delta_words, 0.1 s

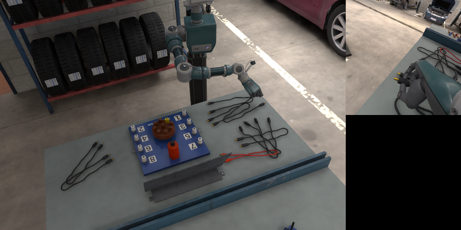R 417 1252 1479, 31 94 18, 50 0 -86, 2, tips 18 36 106, 19 62 107, 6 44 63, -10 41 57, -22 41 52. Base. Camera 1283, -6 68 73, 100 9 0

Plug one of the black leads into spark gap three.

R up 10 tipaway 0 close 2t501508495i501491496m500500500r500500500l500501500 B500500500
